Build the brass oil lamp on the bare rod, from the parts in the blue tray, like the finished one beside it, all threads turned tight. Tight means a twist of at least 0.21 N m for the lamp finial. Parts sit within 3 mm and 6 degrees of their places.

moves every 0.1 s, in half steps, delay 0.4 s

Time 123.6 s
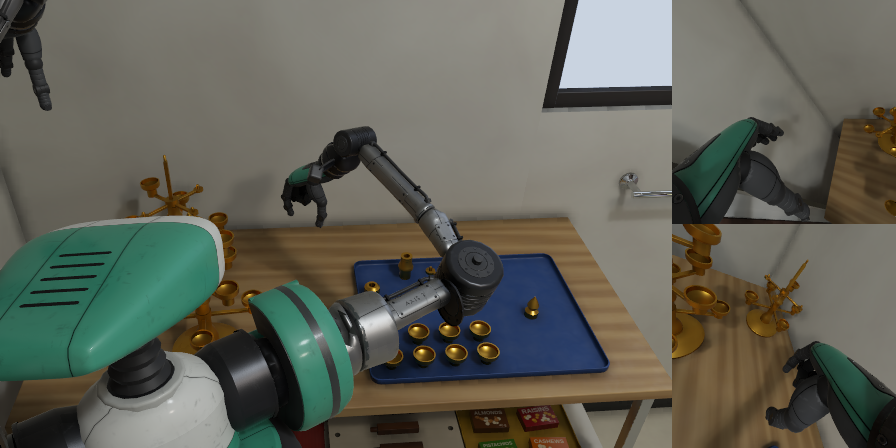C536 R490694520497600497418499557037t515511624i515582625m507543574r490540566l479539560e553670444 L390597464491599508575512435096t515512623i521394624m504394625r487393622l472396602e385609388

R587544444487508511500
R587546444485506510500
R589546443485506509500
R589546443487506509500e500524436
R589544443487508511500e498520446
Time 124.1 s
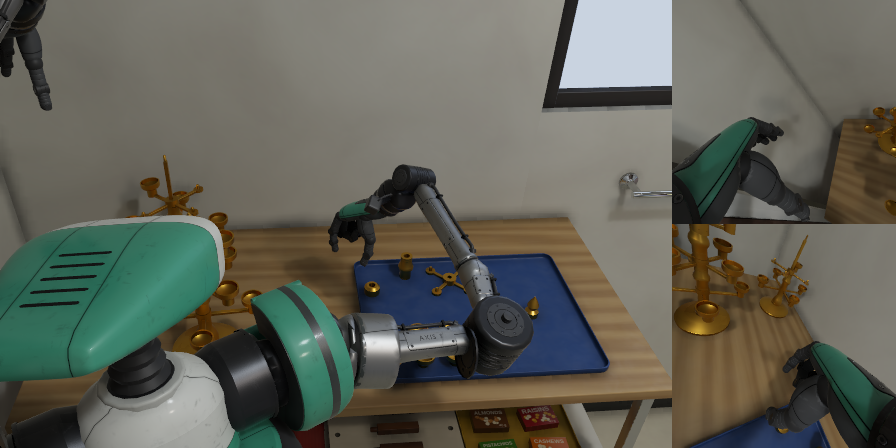C536 R513706504487598486422499563037t515511624i515582625m507543574r490540566l479539560e561681423 L390597464491599508575512435096t515512623i521394624m504394625r487393622l472396602e385609388

R585544444487506511500e496518453
R580544449487506509500e496512462
R557542463490504506500
R534536480495502503500
R513524491
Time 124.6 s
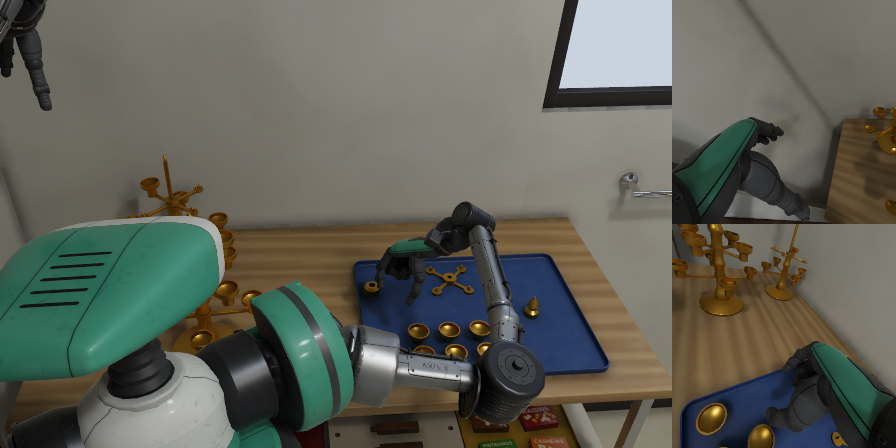C536 R535718489476594476426499568037t515511624i515582625m507543574r490540566l479539560e562687406 L390597464491599508575512435096t515512623i521394624m504394625r487393622l472396602e385610388

hold
R500498500500500500500
R500498500
R500502500
R498516501498500499500
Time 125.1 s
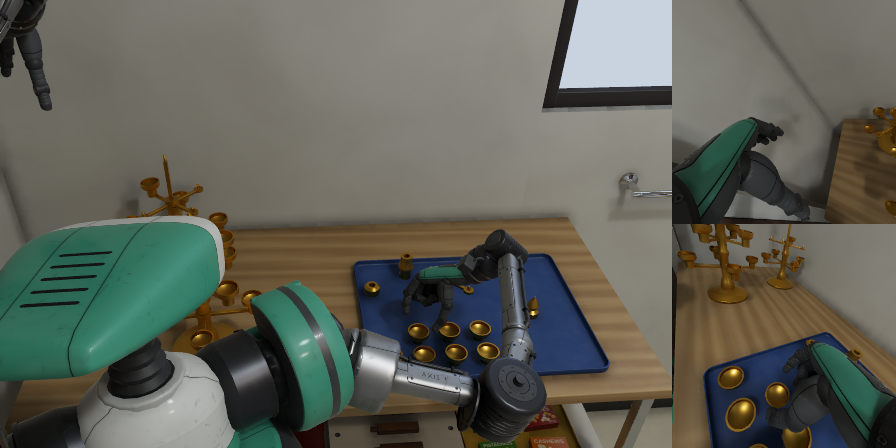C536 R545727481471591471428499569037t515511624i515582625m507543574r490540566l479539560e561689400 L390597464491599508575512435096t515512623i521394624m504394625r487393622l472396602e385609388

R497532503t500503500i500497500
R498540501t500508500i500492500
R498536499t500512500i500488500
R500522500t500501500i500498500
R500508500t500507499i501493499m500500499r500500499l500500498
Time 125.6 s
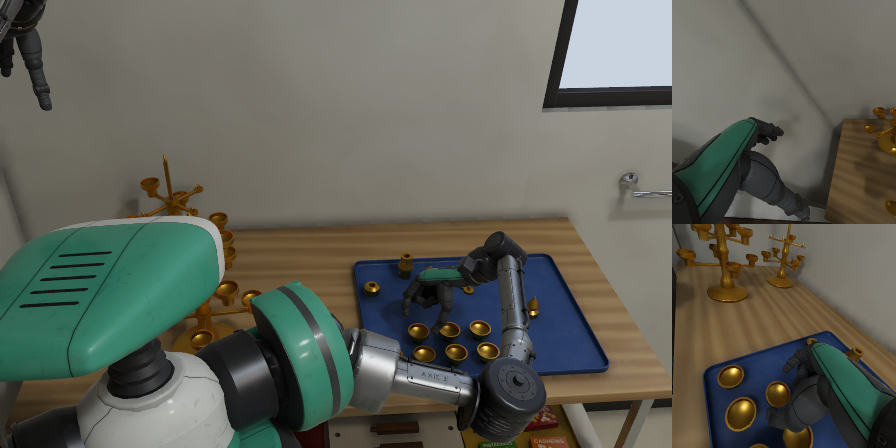C536 R545729481471591471428500569037t515511624i515582625m507543574r490540566l479539560e561689400 L390597464491599508575512435096t515512623i521394624m504394625r487393622l472396602e385609388

Rt501514497i502486497m500500497r500500497l500500497
Rt501521495i502480495l501500497
Rt501519496m500500497r500500497l501501497
Rt501519496i502480495m500500497r500500497
Rm500500497r500500497l500500498
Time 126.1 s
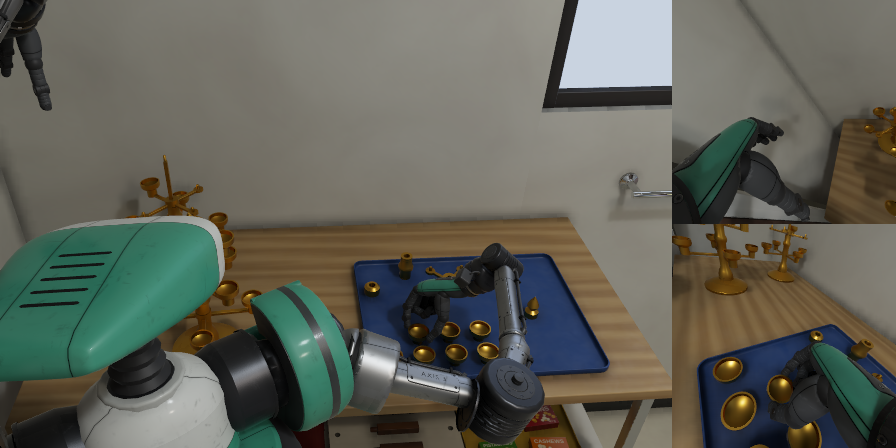C536 R545735482471591471428500569023t515520624i515573625m507543573r490540565l479539559e561690400 L390597464491599508575512435096t515512623i521394624m504394625r487393622l472396602e385609388

Rm500500497r500500497l500500498
Ri503481495m500500497r500500497l500500498
hold
R498496499m500500497r500501498l500501498
R493478502500502500500
